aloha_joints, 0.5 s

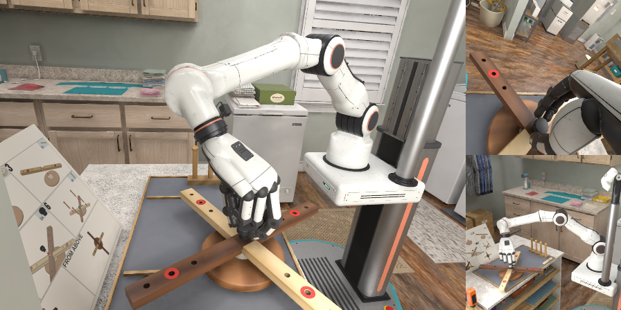R joints -31 48 57 -1 109 -150, 546 424 99, 0 0 -100, -78 63 0, 29, tips 21 38 176, 33 87 178, 9 90 178, -14 57 94, -31 56 84. Torso joints 483. Camera 672 878 448, -17 -91 -39, -98 16 6
[-0.532, 0.843, 0.987, -0.010, 1.902, -2.621, 0.22, 0.021, 0.038, 0.176, 0.033, 0.087, 0.178, 0.009, 0.090, 0.178, -0.014, 0.057, 0.094, -0.031, 0.056, 0.084, 0.483]

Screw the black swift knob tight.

[-0.509, 0.584, 1.415, 0.362, 1.284, -2.019, 0.07, 0.023, 0.063, 0.170, 0.032, 0.075, 0.174, 0.008, 0.079, 0.174, -0.014, 0.057, 0.090, -0.030, 0.057, 0.080, 0.483]
